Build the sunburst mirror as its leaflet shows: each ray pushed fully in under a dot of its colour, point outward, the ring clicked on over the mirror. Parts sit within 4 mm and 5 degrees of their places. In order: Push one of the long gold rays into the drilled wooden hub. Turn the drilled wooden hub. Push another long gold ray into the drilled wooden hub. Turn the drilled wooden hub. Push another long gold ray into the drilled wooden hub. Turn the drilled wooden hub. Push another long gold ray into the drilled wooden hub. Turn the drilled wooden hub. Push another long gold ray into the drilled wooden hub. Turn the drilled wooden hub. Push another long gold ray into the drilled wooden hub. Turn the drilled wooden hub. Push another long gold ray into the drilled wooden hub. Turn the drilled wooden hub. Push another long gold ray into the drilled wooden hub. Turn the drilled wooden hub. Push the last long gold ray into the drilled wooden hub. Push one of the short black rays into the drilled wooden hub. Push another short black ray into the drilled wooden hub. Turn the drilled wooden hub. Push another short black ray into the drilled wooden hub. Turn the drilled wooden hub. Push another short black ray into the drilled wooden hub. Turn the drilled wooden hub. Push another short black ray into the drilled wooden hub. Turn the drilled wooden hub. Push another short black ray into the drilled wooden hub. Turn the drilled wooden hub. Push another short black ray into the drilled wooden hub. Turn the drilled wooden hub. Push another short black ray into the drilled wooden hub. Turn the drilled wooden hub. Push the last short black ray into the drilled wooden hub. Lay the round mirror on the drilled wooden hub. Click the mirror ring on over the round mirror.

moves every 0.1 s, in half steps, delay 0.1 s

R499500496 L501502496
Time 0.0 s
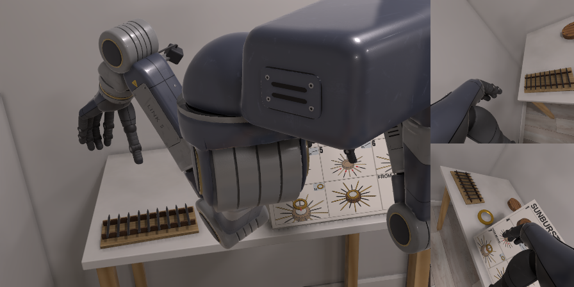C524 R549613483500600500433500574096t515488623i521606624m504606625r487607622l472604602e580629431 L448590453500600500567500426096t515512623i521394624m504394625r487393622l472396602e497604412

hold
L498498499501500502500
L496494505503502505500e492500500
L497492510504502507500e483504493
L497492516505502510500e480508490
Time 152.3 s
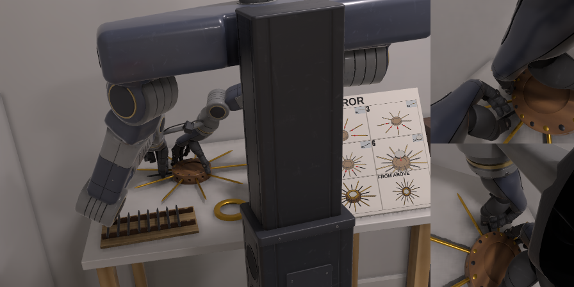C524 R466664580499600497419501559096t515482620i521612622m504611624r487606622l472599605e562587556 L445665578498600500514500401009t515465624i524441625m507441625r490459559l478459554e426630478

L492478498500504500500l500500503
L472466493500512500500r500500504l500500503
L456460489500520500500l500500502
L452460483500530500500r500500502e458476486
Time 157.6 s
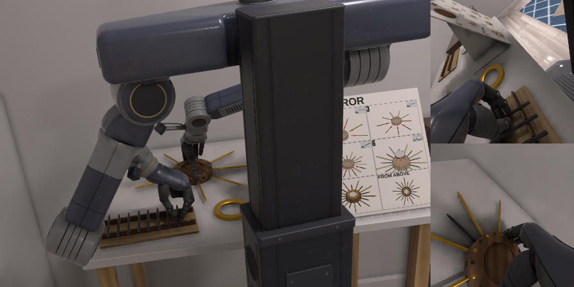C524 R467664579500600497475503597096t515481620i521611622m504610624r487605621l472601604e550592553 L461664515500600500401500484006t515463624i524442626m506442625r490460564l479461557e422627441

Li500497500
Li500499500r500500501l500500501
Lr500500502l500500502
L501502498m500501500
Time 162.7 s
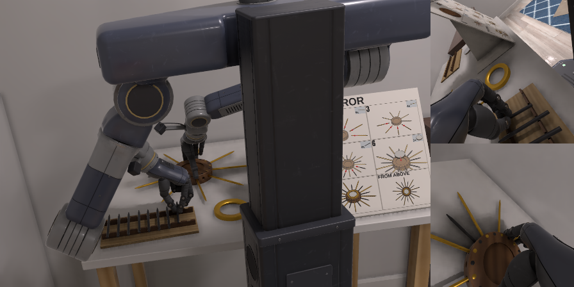C524 R467664579500600497475503597096t515481620i521611622m504610624r487605622l472601604e550592553 L461662520500600501401501485000t515461624i524451625m506449623r490460562l478460556e421628447

Lt501495499m500500501
Lt501495499l500500499
Lt501496499i499502499
Lt500500499i500497500m500496500r500500502l500500502
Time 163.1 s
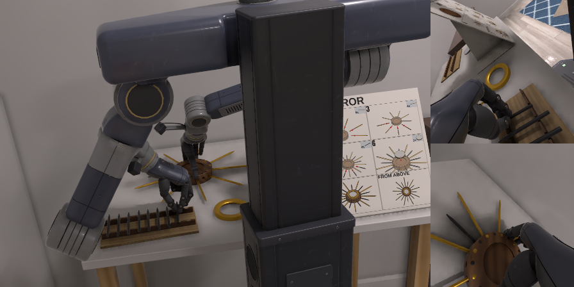C524 R467664579500600497475503597096t515481620i521611622m504610624r487605622l472601604e550592553 L461662520501600501401501485000t515460624i524451625m506448624r490459560l479460555e421628446

Lt500504501i501492501m500493501r500502503l501502503
Lt500505501i501490500m500492501r500502504l501502503
Lt500506501i500491500r500501503l500501503
Li500495500m500495502
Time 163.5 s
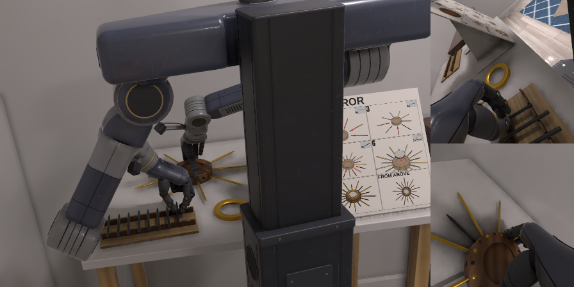C524 R467664579500600497475503597096t515481620i521611622m504610624r487605622l472601604e550592553 L461662520500600501401501485007t515465624i524442625m506443624r490461564l479462558e421628446

Lt500502500
Lt501500500m501495502r500499501
L501504498t500499500
L499512497i500501500m501495502
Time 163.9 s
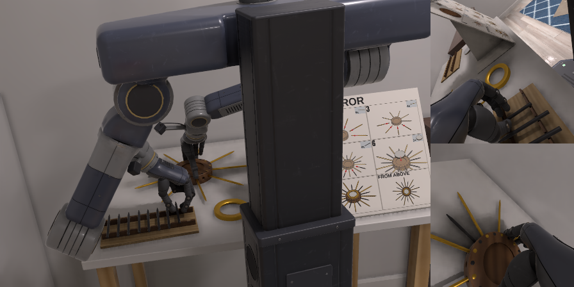C524 R467663579500600497475503597096t515481620i521611622m504610624r487605622l472601604e550592553 L461663520501600501401501485010t515466624i524440625m506442624r490460566l478461559e421628446

L497516496497500501500t500495500i500505500m500502502
Lm500501502
Lt500499500i500505500
Lt500500499i499506500m500501503
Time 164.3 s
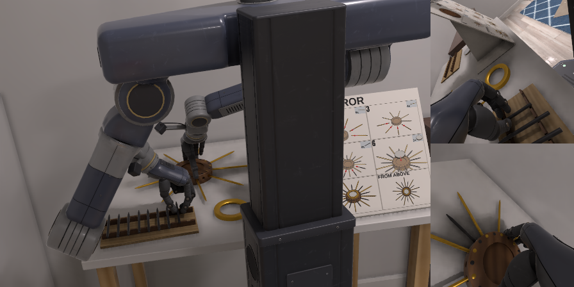C524 R467663579500600497475503597096t515482620i521611622m504610624r488605622l472601604e550592553 L461663520501600501401501485005t515465625i524445626m506445623r490460566l478461559e421628446

Lm500500503
Lm500500503
Lm500500502
Lt501500500m501500503
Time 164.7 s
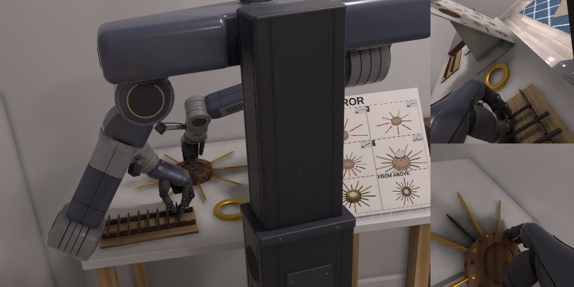C524 R467663579500600497475503597096t515482620i521611622m504610624r488605622l472601604e550592553 L462663520501600501401501485002t514466624i523449626m506449622r490460566l478461559e421628446

hold
Lm501499503
Lt500498500i500502499m500495503
Lt501493498i500504498m500496502r500500499
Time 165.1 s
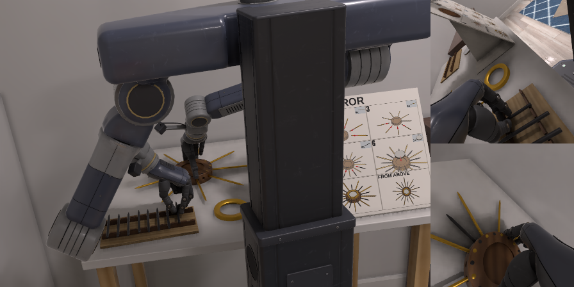C524 R467663579500600497475503597096t515482620i521611622m504610624r488605622l472601604e550592553 L461663520501600501401501485001t515466624i523449625m506451622r490460566l478461559e421628446

Lt501492498r500500497l501499498
L500500500500500500500
Lm500498503r500500497l501500497
Lt500495499i498504499m500500501r500500497l500500498
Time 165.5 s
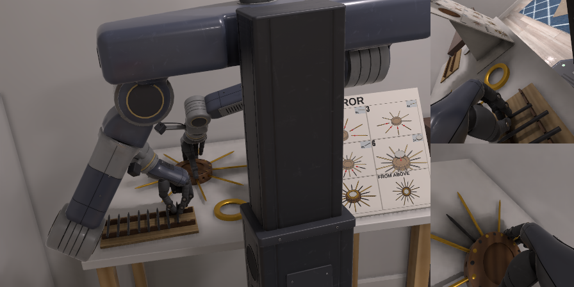C524 R467663579500600497475503597096t515482620i521611622m504610624r488605622l472601604e550592553 L461663520501600501401501485000t515463623i524450625m506449623r490460563l479461557e421628446

Lt500497499r500499498l500500498
L501500498
hold
Lt501495499m500499501r500499499l500499499
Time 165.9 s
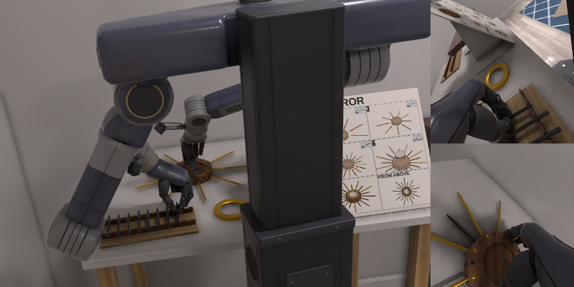C524 R467663579500600497475503597096t515482620i521611622m504610624r488605622l472601604e550592553 L461663520501600501401501485000t515463623i523451625m506449623r490459561l479460555e421628446

Ri501485505m499495501
hold
L501500498i499504499m500500501
Lm500501500
hold
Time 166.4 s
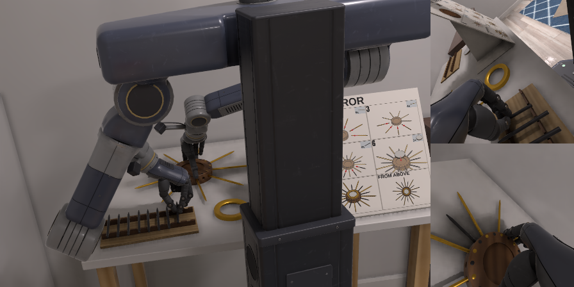C524 R467663579500600497475503597096t515482620i522611622m504609624r488605622l472601604e550592553 L461662520501600501401501485000t515462623i523451625m506450624r490458560l478459555e421628446

Rt498513503i499486505r501499500 Lt501495499
Rt498507501i499489504m500497501 Lt501496499i500503499
Rt498504501i500491504 Lt500498500i500499500m500497501r500500502l500500501
Lt500503501i501493501m500493502r500501505l500500503
Rt499506501m500498500 Lt500504501i501489502m500491502
Lt500504500i501489500m501491501r500502503
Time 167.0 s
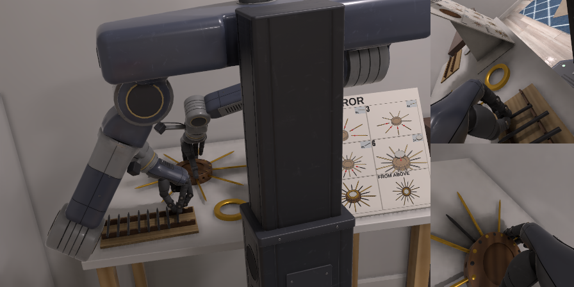C524 R467664579500600497475503597096t515480619i522610622m504609624r488605621l472601604e550592553 L461662520501600501401501485000t515463624i523451625m506447624r490459563l478460556e421628446

Rt500509502r500499500 Lt500504500i501489499m501492501r500500502l500500501
Rt500509503i499490504m500497501 Lt500502500i500494499m501493502
Rt500510503i499489504m500496501 Li500497499m500494502l501501502
Rt499511503i499487504m500495501r500498501 Lt500499500
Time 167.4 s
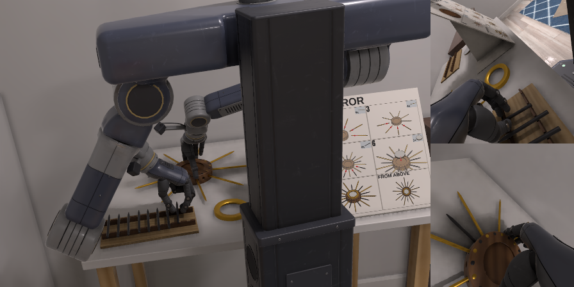C524 R467664579500600497475503597096t515481620i521611622m504610624r488605621l472601604e550592553 L461662520501600501401501485011t515467624i524439626m506441624r490459566l478460558e421628446

L500500500499500502500i500501500m500495503
L497496501t500499500
Rt499513503i500487505m500494501 L498484499
L501474498
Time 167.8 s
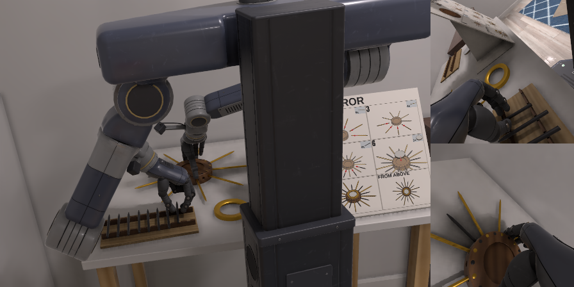C524 R467664579500600496475504597096t515482620i521611622m504610624r488606621l472601604e550592553 L461661520500600500401500485012t515466624i524440626m506437627r490459566l479461559e420628447

Rt499515503i500485505 L501472498m500502499
L503478499m500503499
Lm500504499
hold
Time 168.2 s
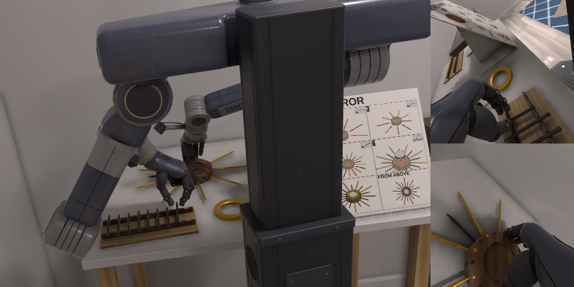C524 R467663579500600496475504597096t515483620i521611622m504610624r488606621l472601604e550592553 L461657520500600500401500485011t515466624i524440626m506439626r490459566l479461559e419627448

hold
L503514486500504500500
L503526474500508500500
L502528480
